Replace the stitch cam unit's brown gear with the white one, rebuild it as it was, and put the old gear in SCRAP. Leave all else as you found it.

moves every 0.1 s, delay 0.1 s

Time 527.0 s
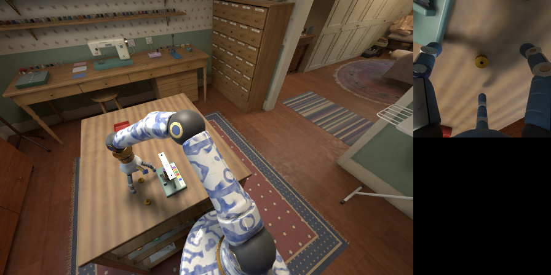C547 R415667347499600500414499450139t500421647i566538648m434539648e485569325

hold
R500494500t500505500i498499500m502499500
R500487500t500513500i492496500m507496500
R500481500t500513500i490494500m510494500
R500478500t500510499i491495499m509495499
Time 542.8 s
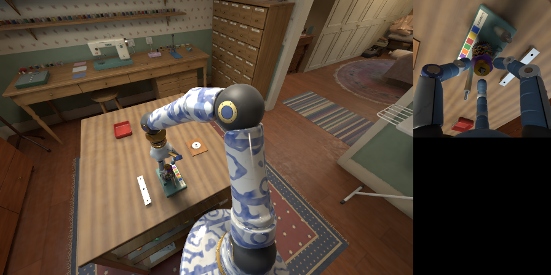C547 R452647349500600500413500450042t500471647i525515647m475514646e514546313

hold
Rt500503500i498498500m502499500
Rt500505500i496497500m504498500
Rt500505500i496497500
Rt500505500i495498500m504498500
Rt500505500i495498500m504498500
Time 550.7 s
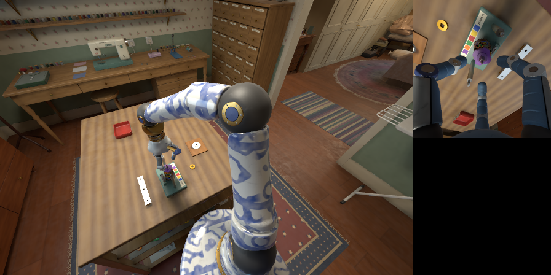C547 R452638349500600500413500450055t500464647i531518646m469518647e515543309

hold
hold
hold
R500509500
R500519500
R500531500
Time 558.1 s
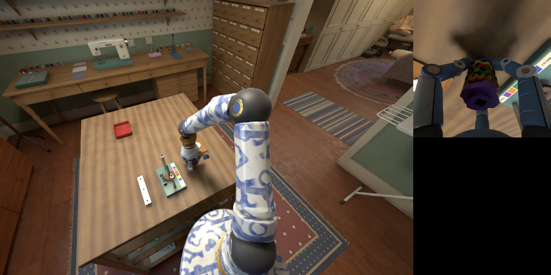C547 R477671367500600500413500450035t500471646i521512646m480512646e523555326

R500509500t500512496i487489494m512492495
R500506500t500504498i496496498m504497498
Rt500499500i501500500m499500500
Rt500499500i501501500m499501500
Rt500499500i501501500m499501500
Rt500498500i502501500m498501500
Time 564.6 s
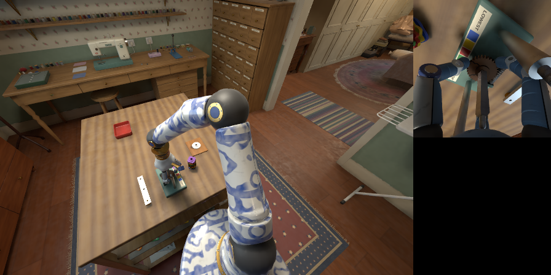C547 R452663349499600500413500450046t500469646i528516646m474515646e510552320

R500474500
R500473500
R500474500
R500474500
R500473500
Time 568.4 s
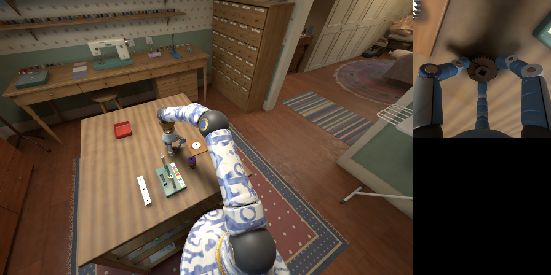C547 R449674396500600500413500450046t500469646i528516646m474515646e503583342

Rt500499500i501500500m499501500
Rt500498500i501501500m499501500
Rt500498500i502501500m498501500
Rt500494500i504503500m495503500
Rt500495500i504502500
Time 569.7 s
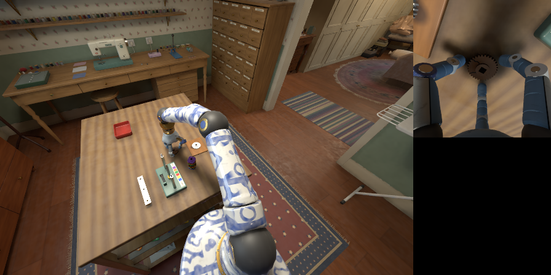C547 R449674396500600500413500450061t500461647i533519647m467519646e503583342

R500484500
R500481500
R500483500
R500488500
R500494499
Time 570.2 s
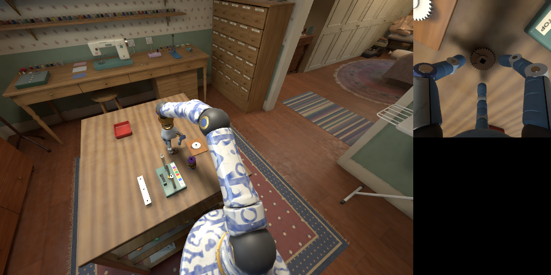C547 R449665396500600501413500450061t500461647i533519647m467519646e504579340

hold
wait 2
Rt500498501i502501501m498501501
Rt500487503i511506503m489507503
Rt500473503i524514503m476514503
Rt500467501i532519500m468519500
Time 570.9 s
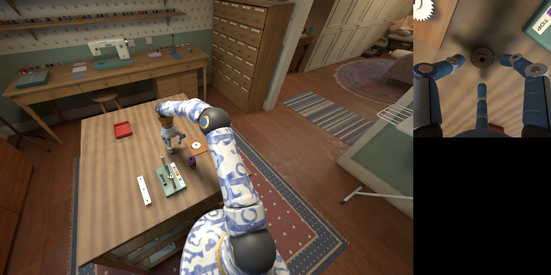C547 R449665396500600500413500450075t500454649i539523649m461523649e504578340

Rt500472498i528516497m472516497
Rt500481496
Rm493504498
Ri502501499
Rt500499500
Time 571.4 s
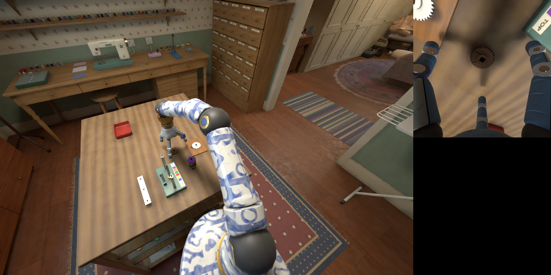C547 R449665396500600500413500450142t500419647i570541647m430541647e504578340

hold
R503501502t500511500i495497500m505497500
R509501504t500513500i491495500m510494500
R515501506t500511500i490495500m510494500
R519500507t500508499i491495499m509495499
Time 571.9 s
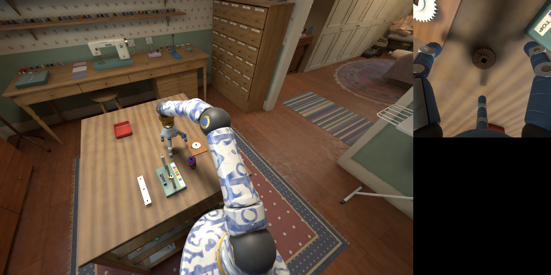C547 R451665397500600500413500450134t500427647i566538647m434538647e505578341

R520500508t500506500i491495500m509495500
R520501509t500505500i491494500m509495500
R520501509t500505500i490494500m510494500
R520501508t500506500i491494500m510494500
R520501508t500507500i490495500m510494500
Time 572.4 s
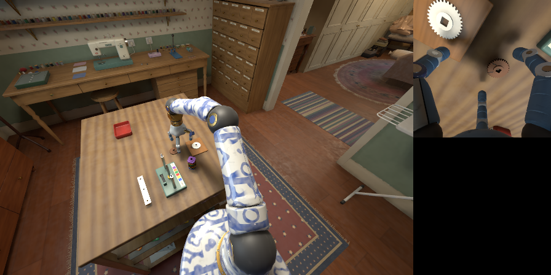C547 R461665401499600500413500450106t500437647i552530647m448530647e511577341

R520502508t500508500i490494500m510494500
R520502508t500508500i490494497m510494496
R520502508t500508500i490494493m510494492
R520502509t500508500i491495491m508495491e514502503
R520503509t500509498i495498494
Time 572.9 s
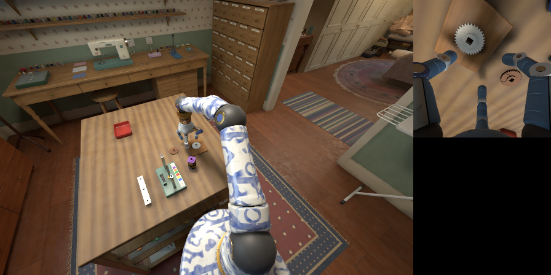C547 R471665405500600500413500450074t500448647i536521644m464521643e517577342

R518504507t500511493i498499496m502499497
R515506505t500508495i499499499m502499499
R509506503t500504501i494496497m506497498
Rt500502498i500500499m500501500
Rt500504497i499500500m501500500
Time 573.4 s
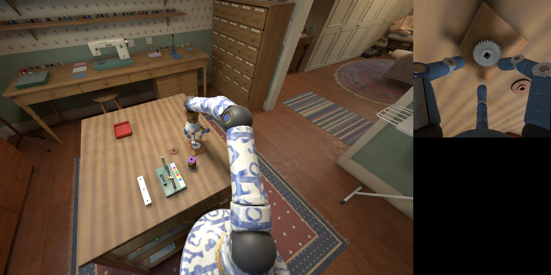C547 R480667408500600500413500450054t500461643i529516637m471516637e522579343

R500501500t500507496i496498499m504498499
Rt500501497i502501501m498501501
Rt500499498
Rm496502501
R501501498t500499499
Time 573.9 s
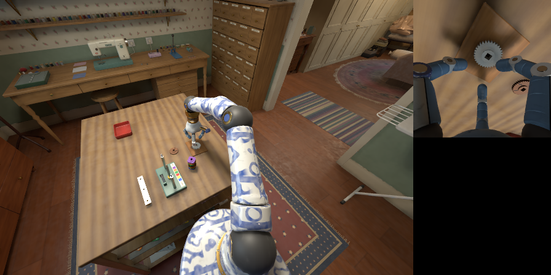C547 R480667409500600501413500450052t500465638i529517637m471517637e522579344

R503501494
R505501490
R505500489
R504500492
R502501496
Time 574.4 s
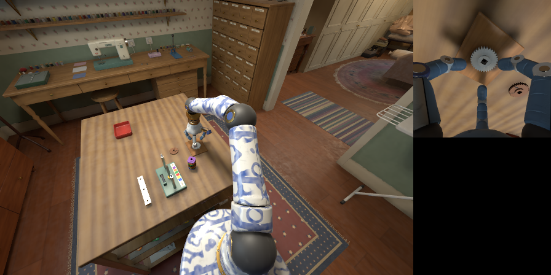C547 R481667405500600501413500450055t500464637i531518637m469518637e524575342

hold
hold
R500507500500501500500
R500513500500503500500
R500518500500505500500
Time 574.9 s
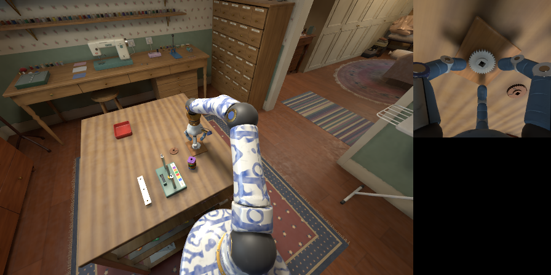C547 R482669404500600501413500451055t500464637i531518637m469518637e524576342

R500520499500505500500
R500518499500504500500
R500513500
R500507500
hold
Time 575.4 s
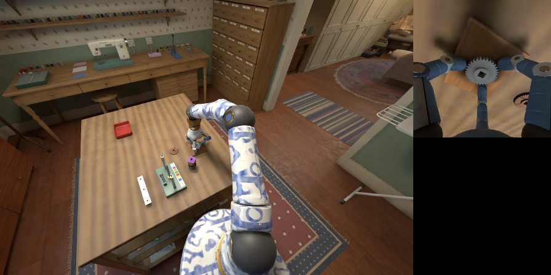C547 R482676405500600501410500457055t500464637i531518637m469518637e523579344

Rt500506496i495498496m504497496
hold
Ri496497497m504497497
Rt500500501i500499500m501500500
Rt500500502i497497499m504498499
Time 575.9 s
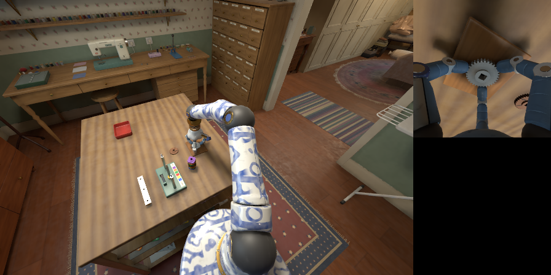C547 R482677404500600501410500457049t500468633i528517634m472516634e523579344

Ri496497499m505497499
Rt500502500i495497497m505497497
Rt500503499
hold
hold
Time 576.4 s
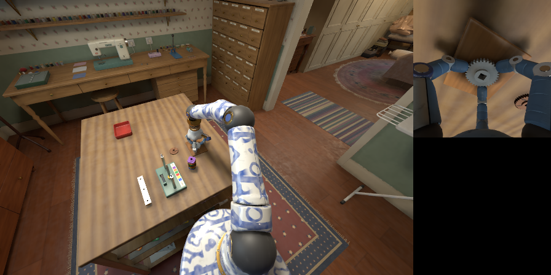C547 R482677404500600501410500457048t500468634i528516633m473516633e523579344

hold
R499499499
R499495499
R500491500
R500487500
R500481500
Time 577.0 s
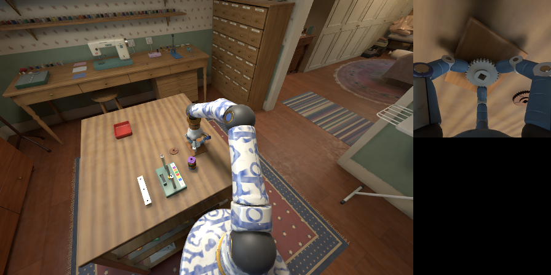C547 R482674404500600501410500457048t500468634i528516633m473516633e523578343

R500476500500499500500
R500469499i496498499m503497499
R499463498
R497460494499499500500
R494461489t500504498m504498499
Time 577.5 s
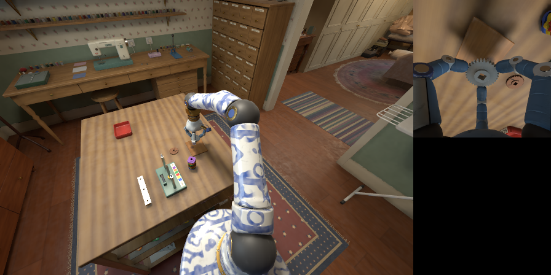C547 R481658403500600501410500456048t500468634i528516633m472515633e524571339

R490465482500499500500
R487470475500498500500
R484479468
R481487464
R479494462499499500500
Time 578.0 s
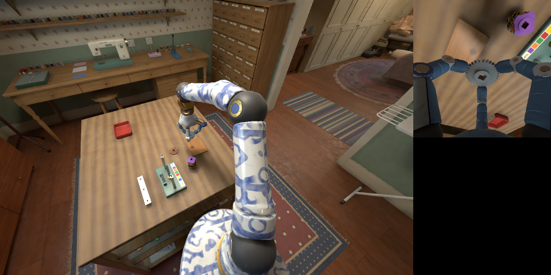C547 R474641389499600501411500453048t500468634i528516633m472516633e523557327

R479499462
R479501461499499500500e497487484
R479501461500499500500
R479501461500499500500
R479501462499499500500
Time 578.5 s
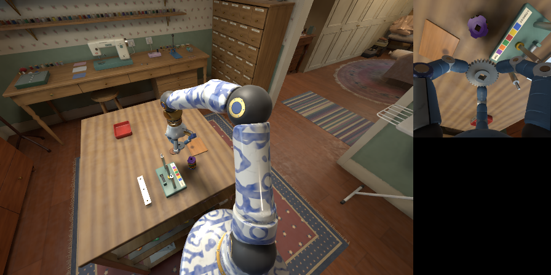C547 R462641369500600501412500452048t500468634i528516633m472516633e520549318

R481501464499499500500
R482501467
R485500471500499500500
R487501476
R491501483
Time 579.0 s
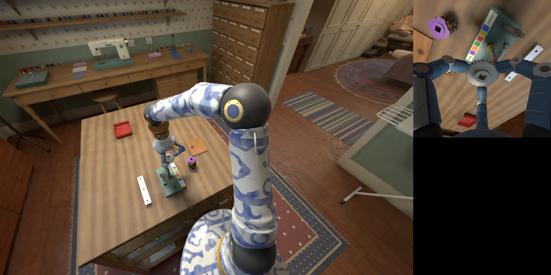C547 R453641352500600501413500450048t500468634i528516633m472516633e516545312

R494501489
R497501495
hold
hold
hold
hold
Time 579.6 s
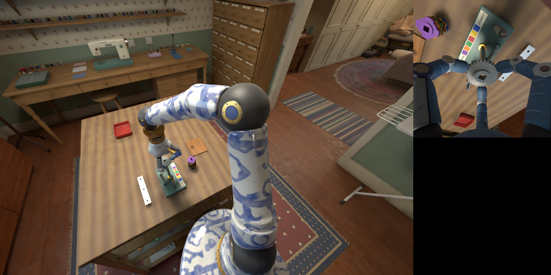C547 R452641349500600501413500450048t500468634i528516633m472516633e515544311

R501507500
R501512499
R501515500i497497499m504498499
R500516500
R500516500
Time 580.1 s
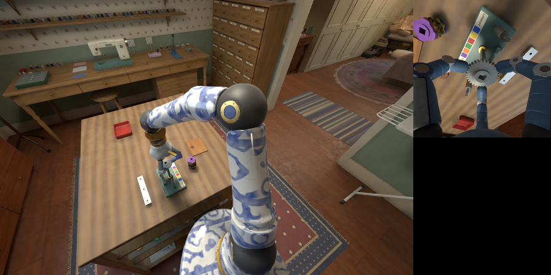C547 R452645349500600501413500450048t500468634i528516633m472516633e515545312

R500516500
R500519500
R500522500
R500523500
R500525500
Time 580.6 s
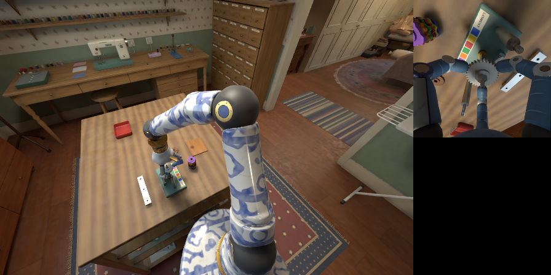C547 R452655349500600501413500450048t500468634i528516633m472516633e513548316

R500525500
R500525500
R500521500
R500517500t500502499i497498499m503498499
R500510499t500501500i499499500m501499500
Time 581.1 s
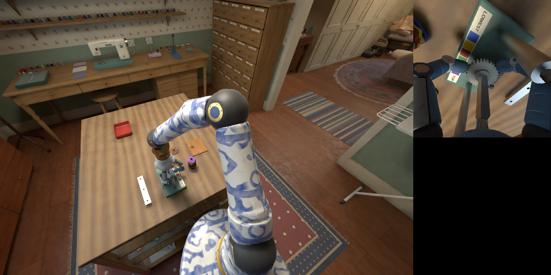C547 R452667349500600500413500450048t500468634i528516633m472516633e509553322

Rt500499501i500500501m500500501
Ri501501502m499501502
Rt500498503i502501503m498501503
Rt500499502
Rt500499501
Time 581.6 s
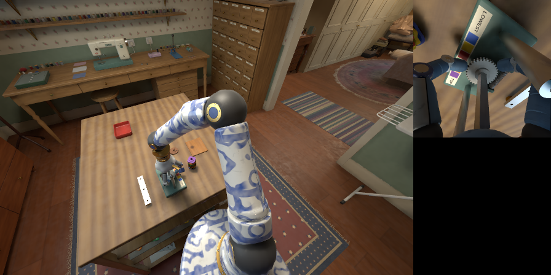C547 R452668349500600501413500450052t500466636i530517636m470517636e508554322

Ri501501501m499500501
Rt500499500
hold
Rt500498501
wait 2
R500494500
R500485500
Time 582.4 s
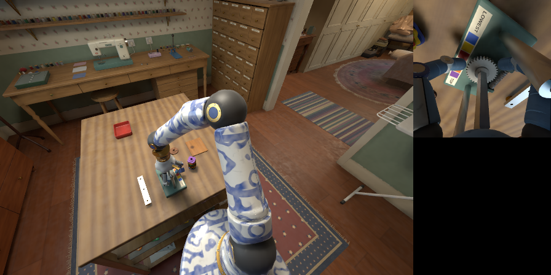C547 R452668349500600501413500450056t500464637i531518637m469517637e508554322

R500473500
R500463500
R500455500
R500451501
R503450502e514486481
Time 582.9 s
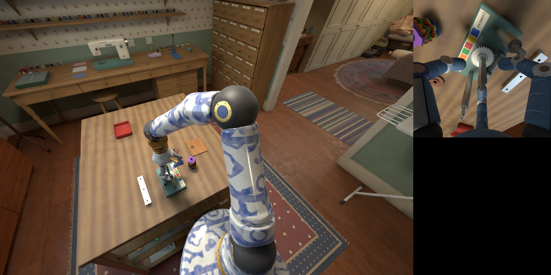C547 R452649349500600501413500450056t500464637i531518637m469517637e514546313

R507455505e514488484
R521472515e515492489
R535490525499500500500
R543499531
R543503530
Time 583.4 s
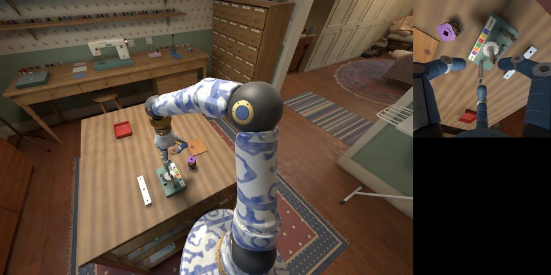C547 R460634355499600501413500450056t500464637i531518637m469517637e521542308

R538513527
R532523523
R519533513
R506538504
R500533500
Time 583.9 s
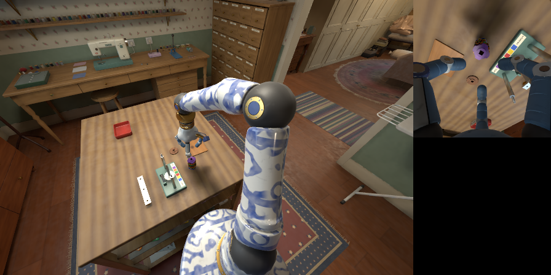C547 R478644368499600500413499450056t500464637i531518637m469517637e527546315

R500523500
R500511499
hold
hold
R500501500
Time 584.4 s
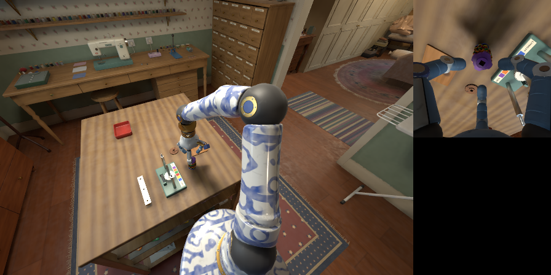C547 R478652367500600500413500450056t500464637i531518637m469517637e527548317

R500502500
R500507500
R499514500
R499522500500501500500
R500528500
R500531500
